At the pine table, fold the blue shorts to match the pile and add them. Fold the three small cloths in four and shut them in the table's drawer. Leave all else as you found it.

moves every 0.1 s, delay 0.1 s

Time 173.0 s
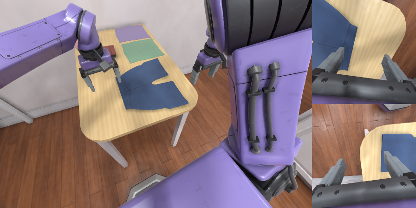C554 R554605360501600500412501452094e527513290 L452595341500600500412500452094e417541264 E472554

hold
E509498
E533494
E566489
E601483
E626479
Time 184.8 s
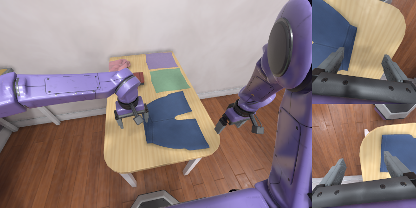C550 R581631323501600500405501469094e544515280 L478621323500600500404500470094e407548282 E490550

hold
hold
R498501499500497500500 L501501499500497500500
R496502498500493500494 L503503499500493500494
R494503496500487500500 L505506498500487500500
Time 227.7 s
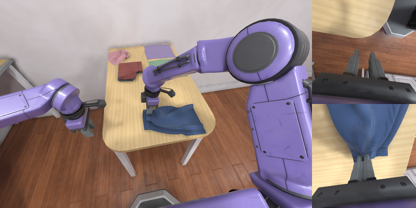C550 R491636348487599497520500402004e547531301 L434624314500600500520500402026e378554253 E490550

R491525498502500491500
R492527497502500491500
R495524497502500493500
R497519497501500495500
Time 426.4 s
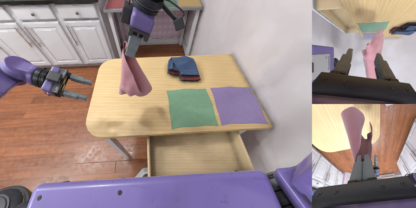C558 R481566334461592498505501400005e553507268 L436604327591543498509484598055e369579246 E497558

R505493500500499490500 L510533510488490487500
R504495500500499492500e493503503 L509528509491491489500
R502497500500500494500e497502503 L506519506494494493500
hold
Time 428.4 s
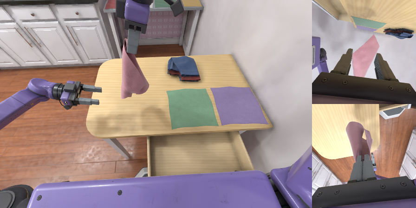C558 R483564334474597499506500400005e549508269 L440617331596526506494500600055e370584249 E497558

hold
hold
hold
hold
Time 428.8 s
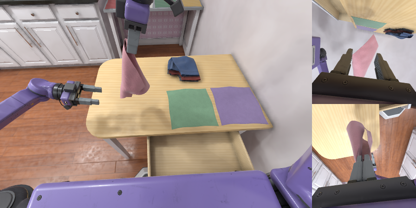C558 R483564334474597499506500400005e549508269 L440617331596526506494500600055e370584249 E497558

hold
hold
hold
hold
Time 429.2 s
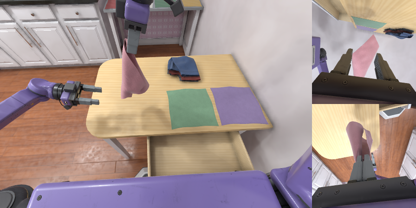C558 R483564334474597499506500400005e549508269 L440617331596526506494500600055e370584249 E497558

hold
hold
hold
hold
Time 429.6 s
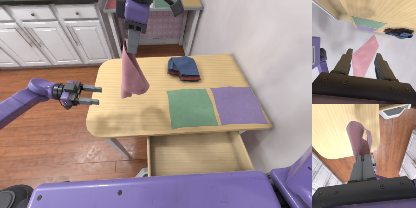C558 R483564334474597499506500400005e549508269 L440617331596526506494500600055e370584249 E497558

hold
hold
hold
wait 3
Re509502507
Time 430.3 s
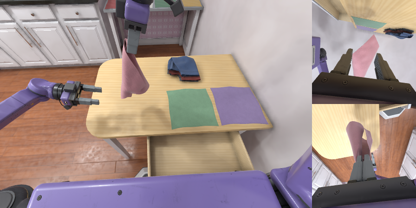C558 R483564334474597499506500400005e549508269 L440617331596526506494500600055e370584249 E497558

Re520504517
R501500500e530508526
Re534513532
Re533517534 L501500500
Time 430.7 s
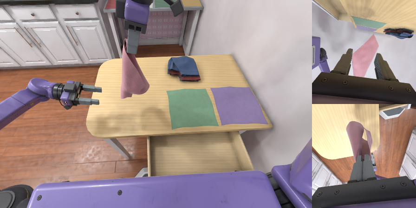C558 R483564334474597499506500400005e554509273 L441617331596526506494500600055e370584249 E497558

R501500500e531521535
R500500500500500500500e528524535
Re524527535
R501500501e520529534
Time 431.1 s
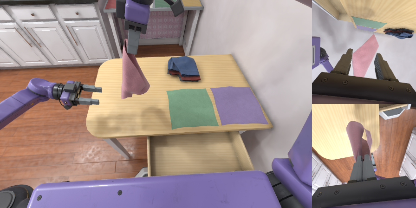C558 R483564334474597498506500400005e564515284 L441617331596526506494500600055e370583248 E497558

R504501502500500497500e511522524 L503501500
R508503502500501494500e501512513 L506502500
R512506501500502488500e491502502 L510503500
R516509500500502484500 L513504499
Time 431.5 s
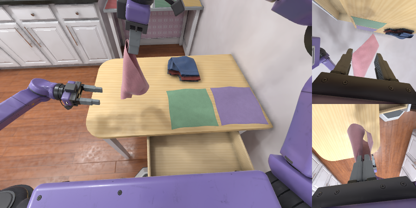C558 R484564334477597499506500400005e568522292 L441617331596526506494500600055e370584248 E497558

R519510500500502481500 L516504499
R521511501500502479500 L517504500
R521511501499503479500 L518504500e502508503
R522511501499503478500 L518505501e502508503
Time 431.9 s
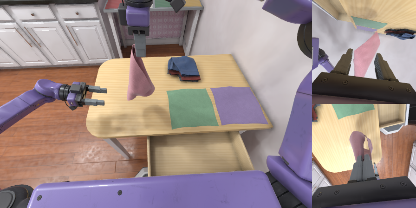C558 R490567335497600499503499400005e564521291 L446619331596526506494500600055e370585250 E497558

R521510501499502478500 L518505500
R521510501500502479500 L517505500
R521509501500502479500 L517505500
R521509501500503479500 L517505500
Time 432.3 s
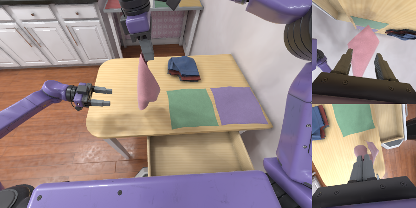C558 R497571335521598498500498400005e556520289 L452620332596526506494500600055e371587251 E497558

R522508501500503479500 L518505500
R521509500500503479500 L518505500
R521509500500502479500 L518505500
R521508501499502478500 L518505500
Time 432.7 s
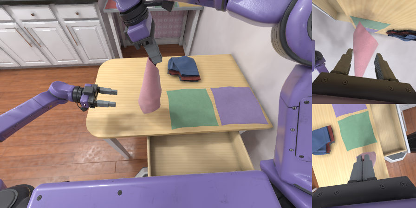C558 R504574335542591497496499400005e549520288 L458622332596526506494500600055e372589253 E497558

R520508501499502478500 L517505500
R520507501499503479500e477507497 L517505500
R517506501500502482500 L515504500
R514504500500502486500 L512503499
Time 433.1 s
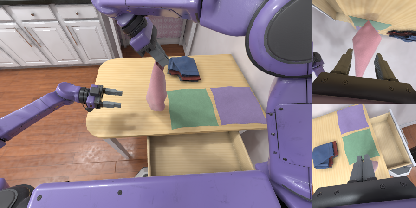C558 R510576336562578495493499400005e541521286 L463624332596526506494500600055e373590256 E497558

R509503500500501491500 L508502499
hold
R502500500500500498500 L502501500
hold
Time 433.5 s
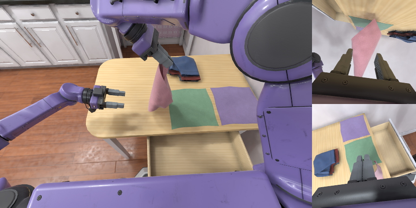C558 R513577336570571494492500400005e538522285 L465624332596526506494500600055e373591257 E497558

hold
R500500500
hold
hold
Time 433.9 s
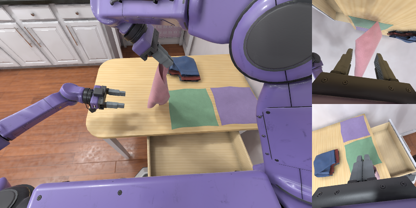C558 R513577336570571494492500400005e537522285 L466624332596526506494500600055e373591257 E497558

hold
hold
hold
hold
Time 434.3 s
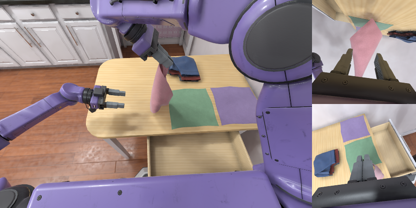C558 R513577336570571494492500400005e537522285 L466624332596526506494500600055e373591257 E497558

hold
hold
hold
hold
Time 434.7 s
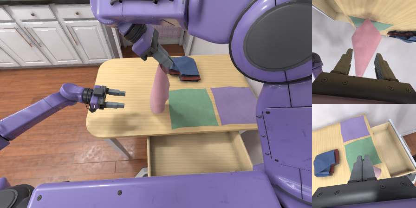C558 R513577336570571494492500400005e537522285 L466624332596526506494500600055e373591257 E497558

hold
hold
hold
hold
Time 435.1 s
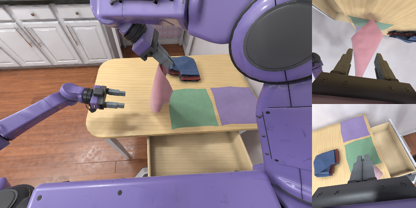C558 R513577336570571494492500400005e537522285 L466624332596526506494500600055e373591257 E497558

hold
hold
hold
hold
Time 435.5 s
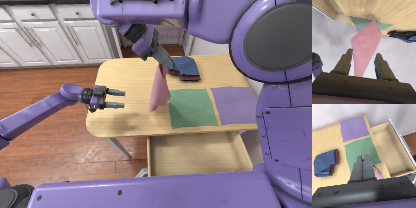C558 R513577336570571494492500400005e537522285 L466624332596526506494500600055e373591257 E497558

hold
hold
hold
hold
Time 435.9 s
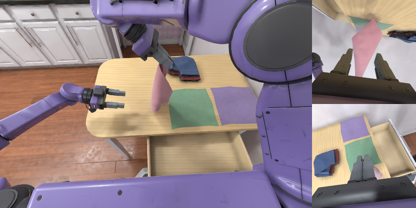C558 R513577336570571494492500400005e537522285 L466624332596526506494500600055e373591257 E497558

hold
hold
hold
hold
